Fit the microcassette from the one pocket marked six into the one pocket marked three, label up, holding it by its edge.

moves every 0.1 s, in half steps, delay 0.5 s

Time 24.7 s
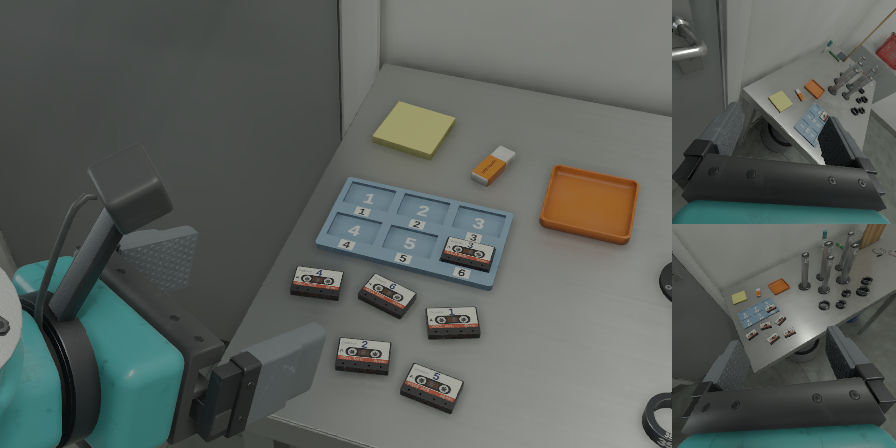C545 R483586326565541564571497430094 L460600454592535515524477406094

hold
R503502505
R509506513499502502500
R519512528500506506500
R526520545501510511500
R534528560500514515500
R540534568499518516500
R544538576497520516500
R542538575497520516500
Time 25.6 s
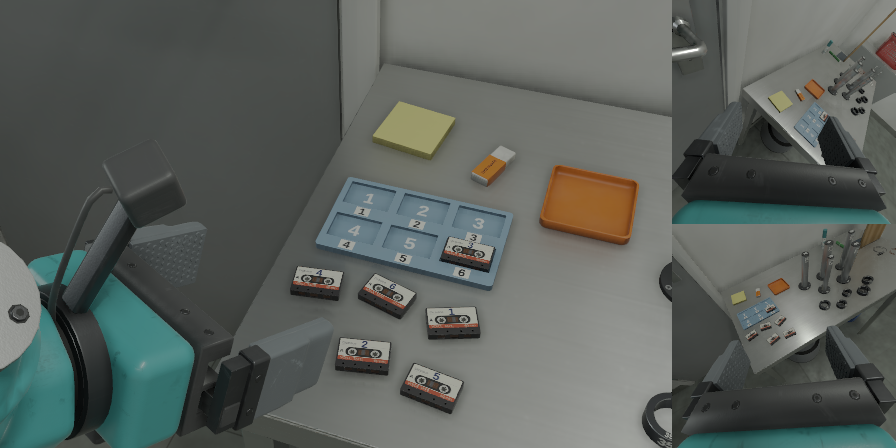C545 R486588329565543563570498428094 L460600454592535515524477406094

R542540575497520516500
R539542572496522513500
R540544575494524513500
R539544572494524513500
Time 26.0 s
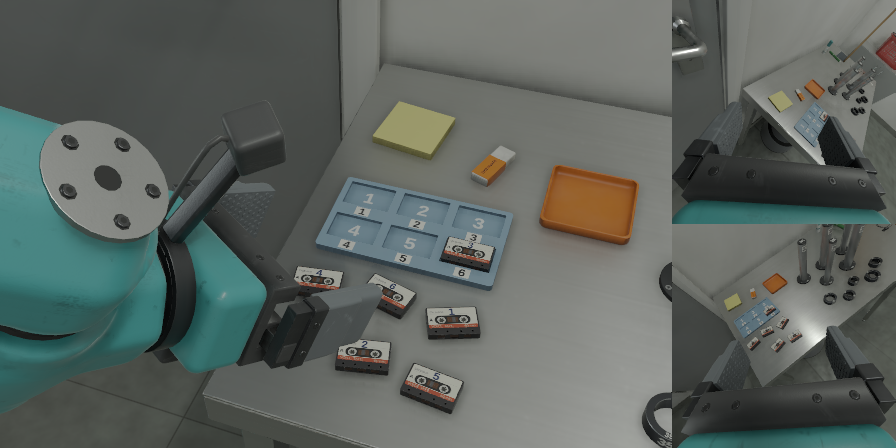C545 R494595344567551554560505420094 L460600454592535515524477406094

R539546572494524513500
R540546570495526511462
R540548568495528509500
R541550566493528508500
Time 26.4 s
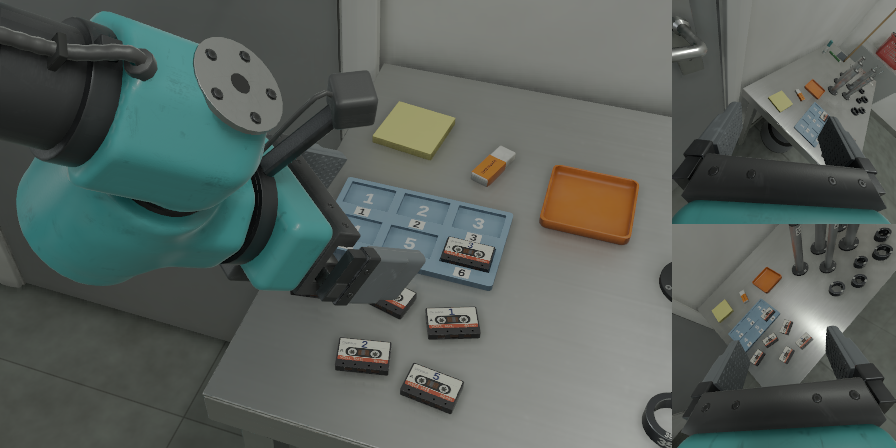C545 R503604360569560541545509411094 L460600454592535515524477406094

R539554566493530508500
R539556564493532508500
R539558559494532507500
R538564555496534505500
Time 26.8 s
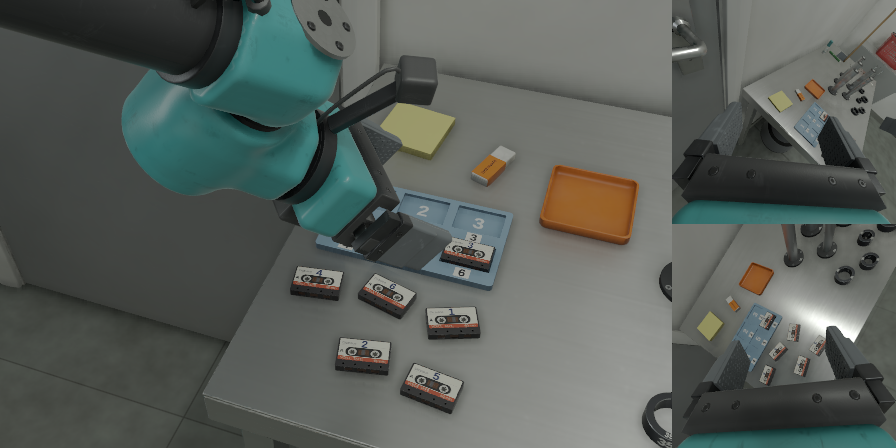C545 R512615376569568525526509404084 L460600454592535515524477406094

R536566546496534505500
R535564537494534505500
R528558525495530503500
R521550513498524501500
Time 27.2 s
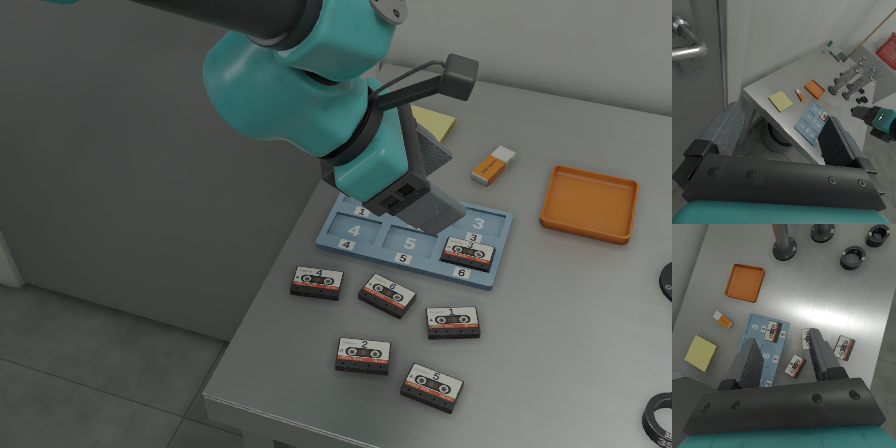C545 R520627390568573505502505400056 L460600454592535515524477406094

R516536503499518502500
R508522500499512502500
R504512499498506499500
hold
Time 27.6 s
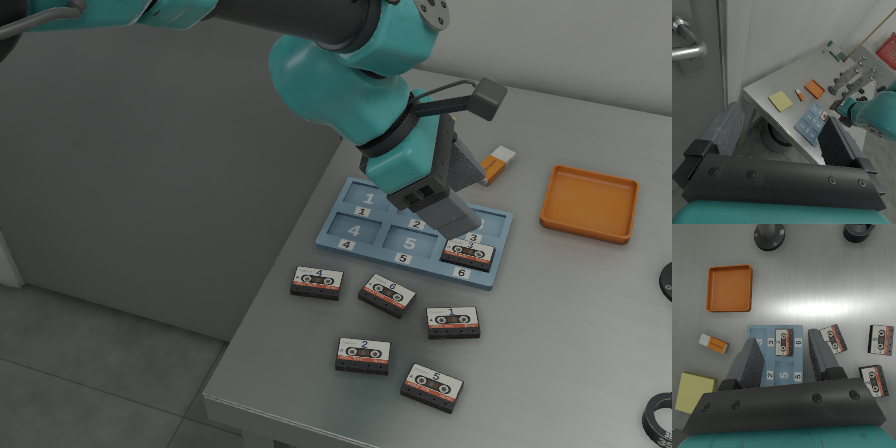C545 R527641399564575485477501403056 L460600454592535515524477406094

R502502499500500500500
R500500500
hold
hold
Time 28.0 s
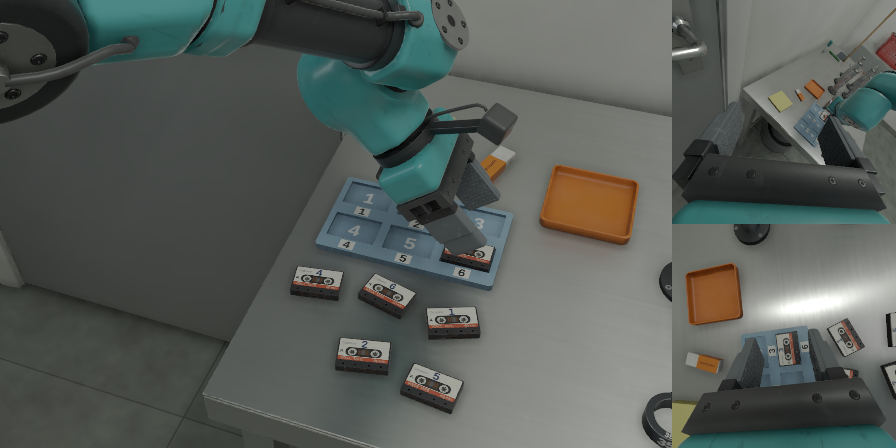C545 R530647399561576478467500406056 L460600454592535515524477406094

hold
R502506499
R505512497500500500487
R505520497
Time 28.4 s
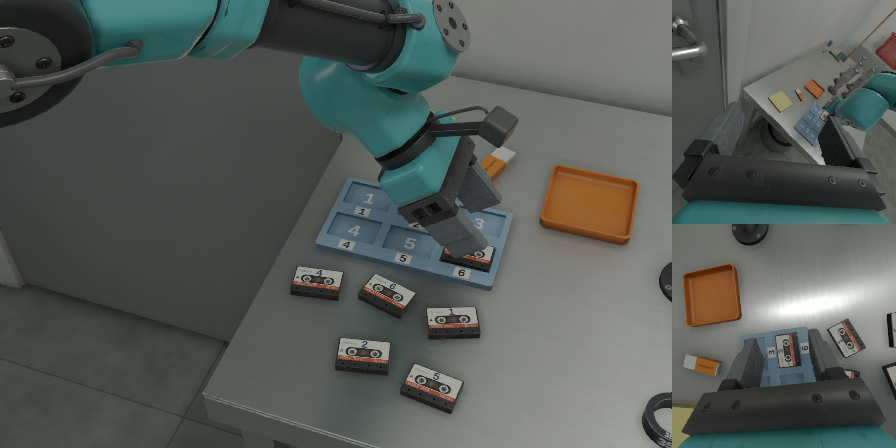C545 R530647399561576478467500406056 L460600454592535515524477406094

R505526497
R505526497
R504520499501500498500
R502512501
R500508500
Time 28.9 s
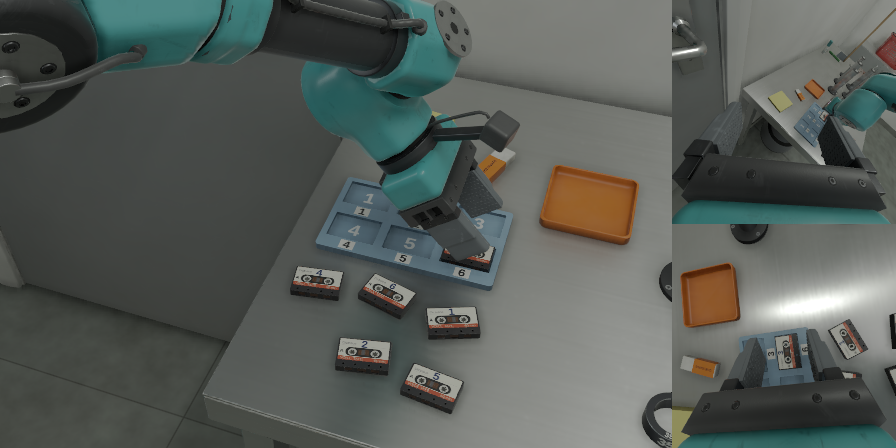C545 R531649399561576478467500406044 L460600454592535515524477406094

hold
hold
R500500500500500500485
hold
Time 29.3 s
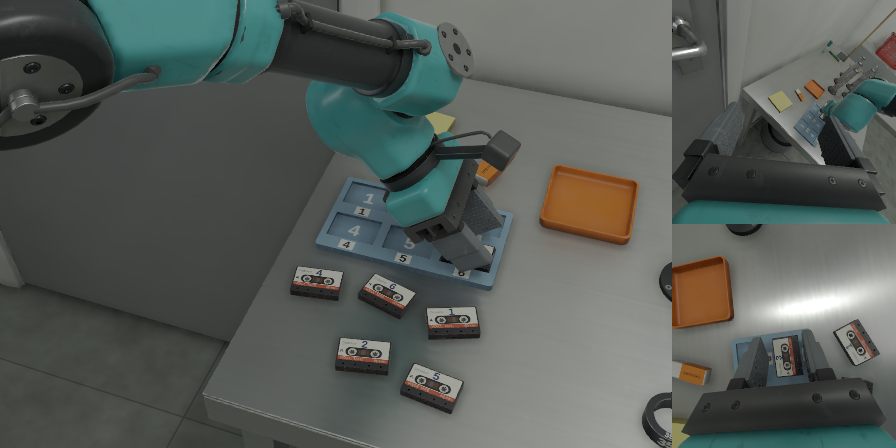C545 R531654399562576479467500406043 L460600454592535515524477406094

hold
hold
hold
R500500500500500500495
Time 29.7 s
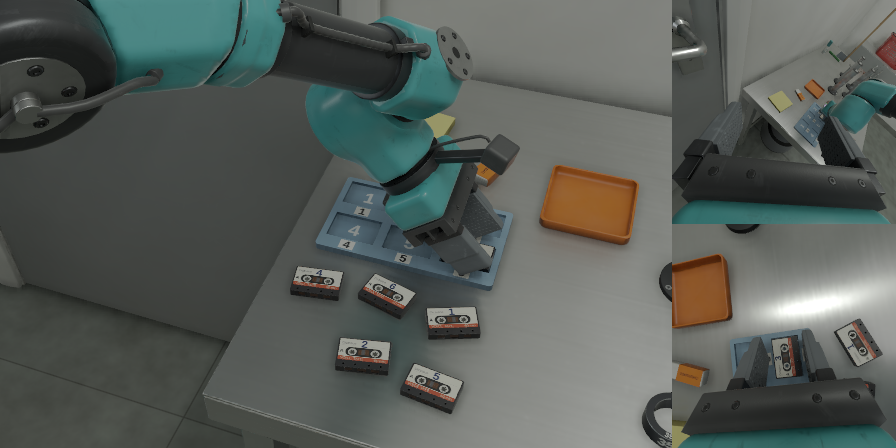C545 R531655398562575479467500406038 L460600454592535515524477406094

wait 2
R500492500
R499486502
R503482505
R505482512
R511484526
R515490542
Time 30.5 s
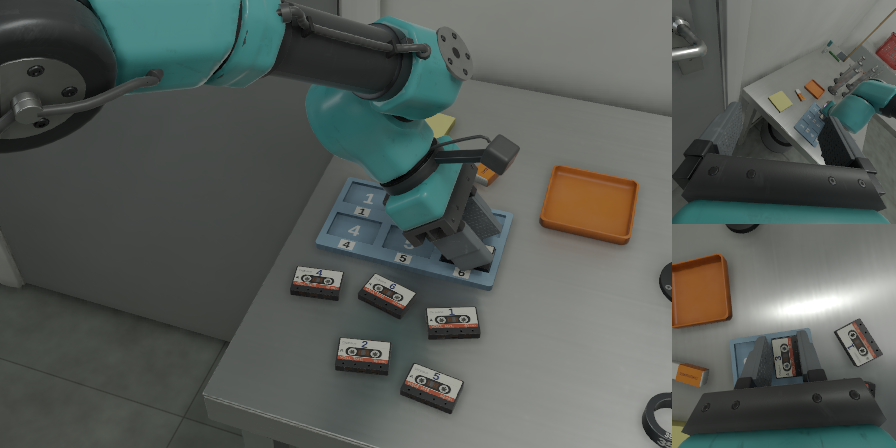C545 R531654398562575478467500406032 L460600454592535515524477406094

R516498544
R515504542
R510510528
R506510514
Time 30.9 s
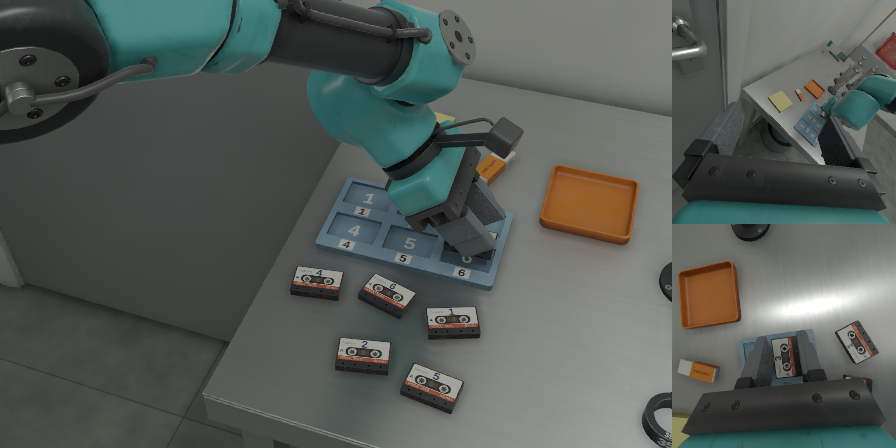C545 R533650402562576478467500406032 L460600454592535515524477406094

R503510503
R500508500
R500504500
R500502500
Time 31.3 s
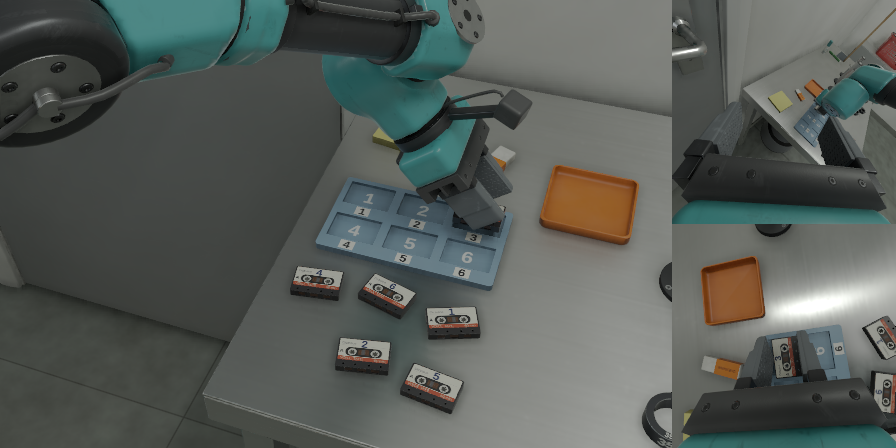C545 R535651410562576478467500406032 L460600454592535515524477406094

R500502500
hold
hold
hold
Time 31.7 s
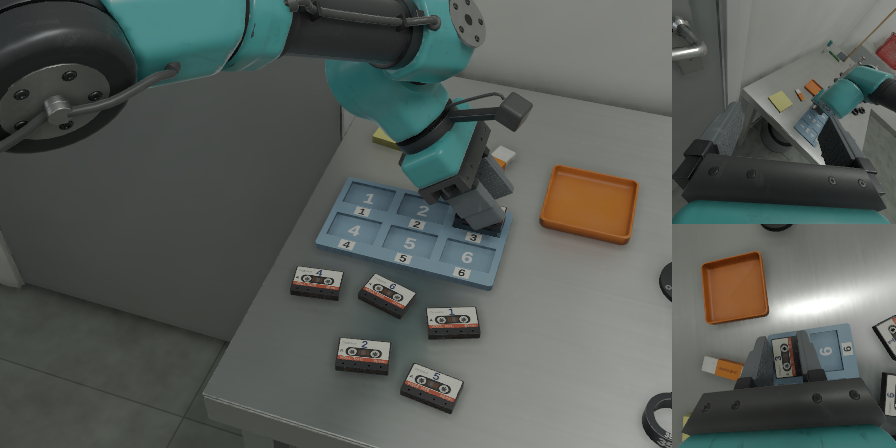C545 R536652411562576479467500406032 L460600454592535515524477406094

R500502500
R500506500500502500500
R500508500
R498508499
R500506500
R500504500
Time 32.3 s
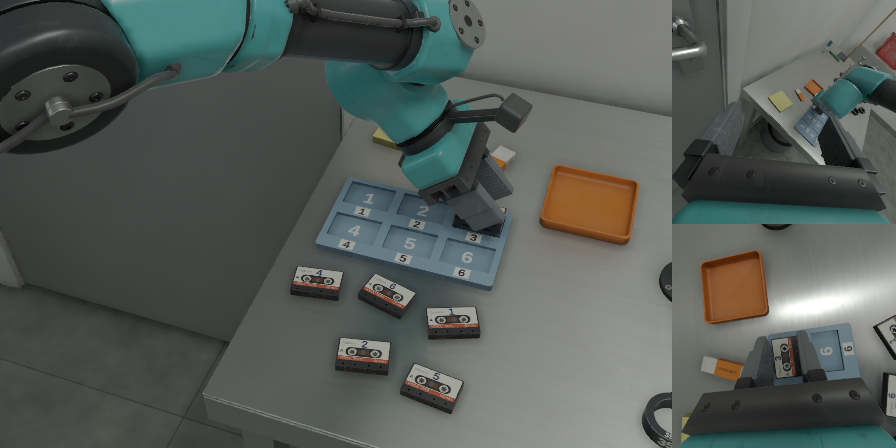C545 R536653411562576479467500406032 L460600454592535515524477406094

R500502500
hold
hold
R500500500500500500510
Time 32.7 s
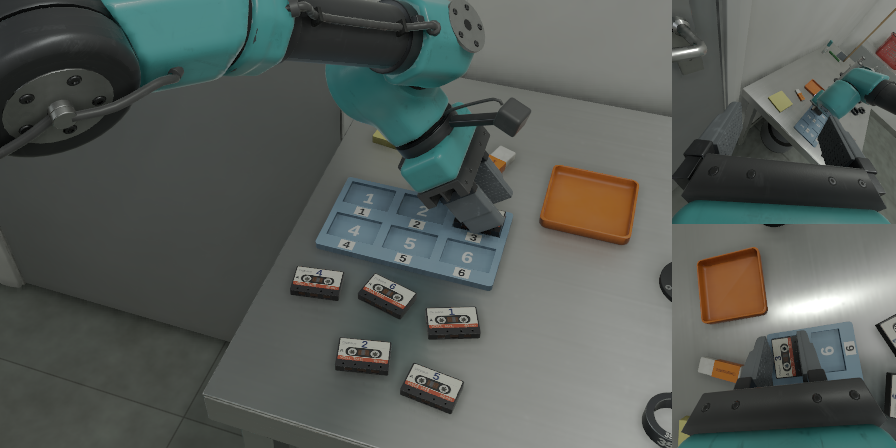C545 R536654411562576478466500406032 L460600454592535515524477406094

hold
hold
hold
R500496500
R500490500
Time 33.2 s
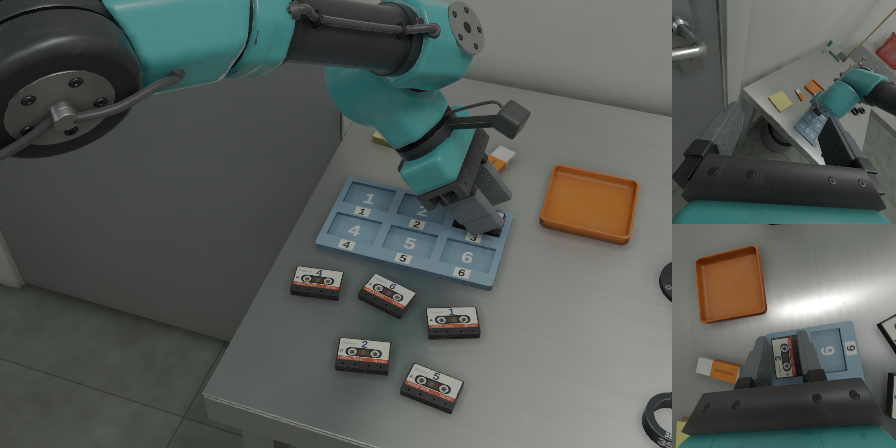C545 R536655411562576478466500406035 L460600454592535515524477406094

R498476501500500500540
R493462502500500500540
R486452506500500500540
R478446510500500500539
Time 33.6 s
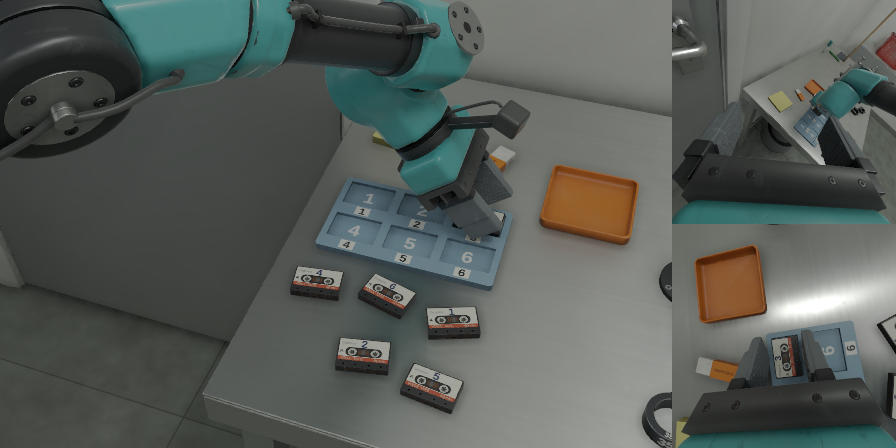C545 R536654411562576478466500406042 L460600454592535515524477406094

R469442512
R463444512
R467456513
R476472510
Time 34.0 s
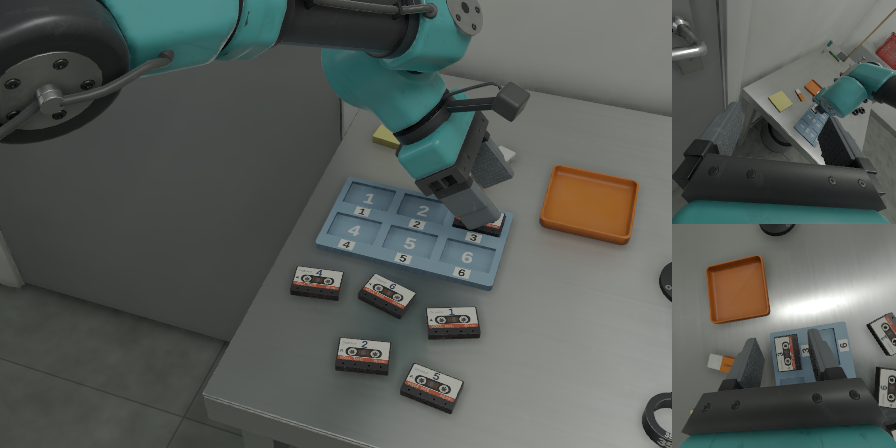C545 R534647411562575478466500406064 L460600454592535515524477406094

R488488505
R495494503
hold
hold
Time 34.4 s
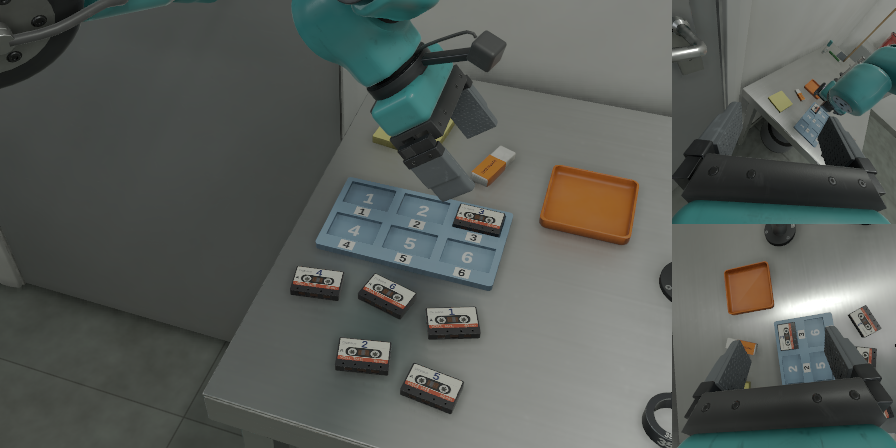C545 R527635414562575478466501406094 L460600454592535515524477406094

hold
hold
hold
hold
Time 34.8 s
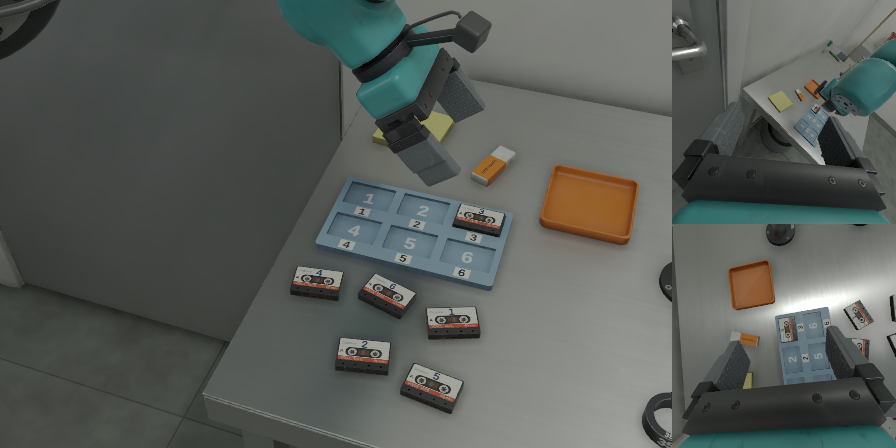C545 R525633415562575478466501406094 L460600454592535515524477406094

hold
hold
hold
hold
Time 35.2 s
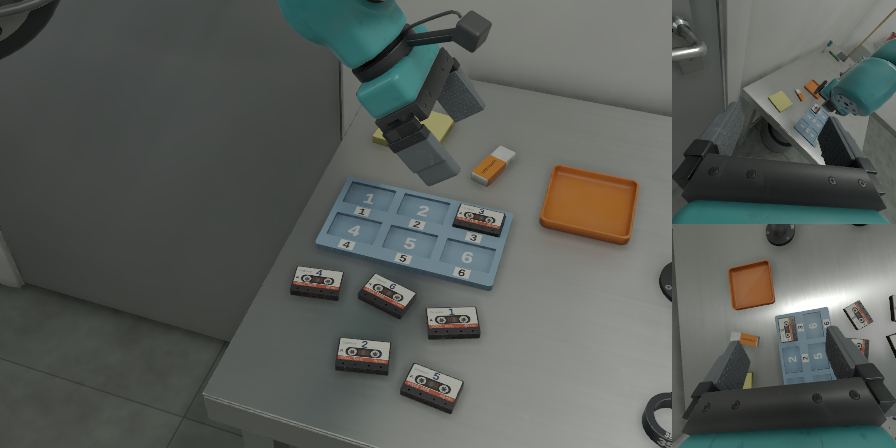C545 R525633415562575478466500406094 L460600454592535515524477406094

hold
hold
hold
hold
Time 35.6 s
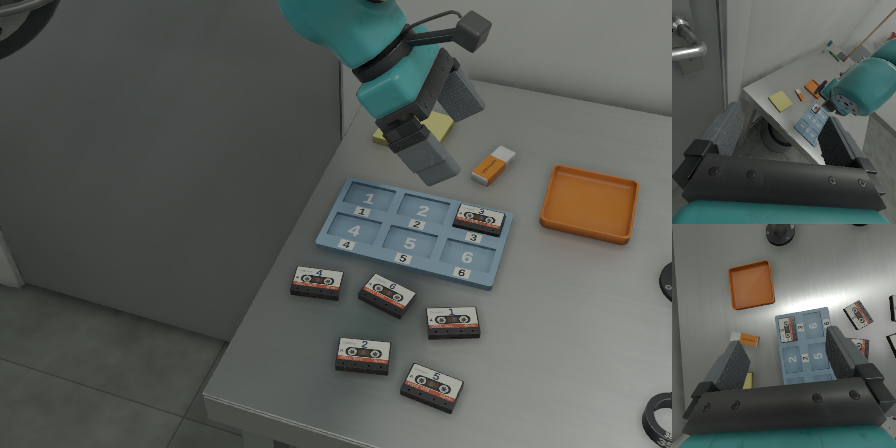C545 R525633415562575478466500406094 L460600454592535515524477406094

done
